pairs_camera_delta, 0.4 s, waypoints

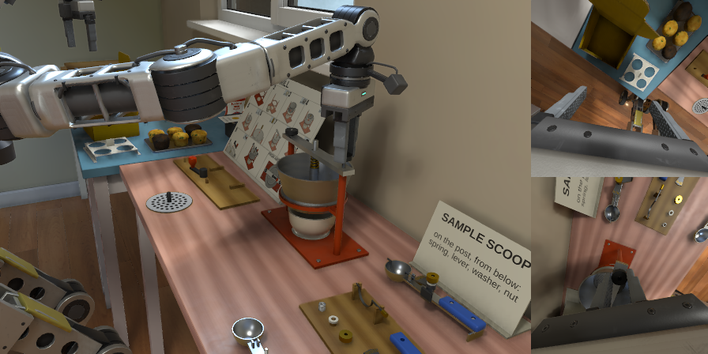R 137 -42 821, -1 92 40, -55 33 -77, 25. L -527 -379 1365, -1 92 39, 74 27 -61, 110. Base. Camera 494, 1 -92 -39

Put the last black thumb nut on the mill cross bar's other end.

R: position x=+0 y=+7 z=+3 grip=-25 | L: position x=+0 y=+0 z=+0 | base forward=+0 left=+0 turn_left=+0.0
